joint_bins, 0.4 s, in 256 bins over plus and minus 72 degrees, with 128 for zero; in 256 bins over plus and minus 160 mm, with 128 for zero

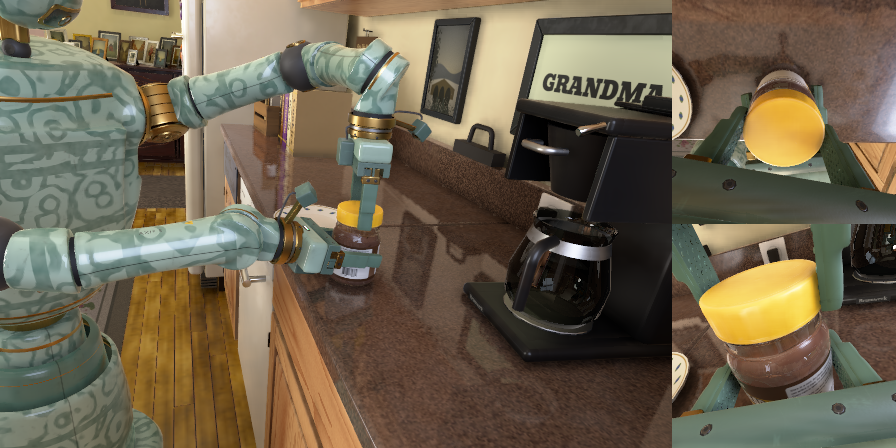R joints 79 -16 -71 55 -121 19 -12, 608 323 49, 38 90 -20, 92 -39 -1, 77. L joints 135 39 -119 75 149 -109 112, 605 315 113, 1 0 -100, 73 -68 1, 72. Torso joints 224. Camera 980 -222 344, -57 73 -36, 76 64 10

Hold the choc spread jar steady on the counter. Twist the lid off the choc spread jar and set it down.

128 128 128 128 128 128 128 155 129 127 126 127 130 128 160 144 128
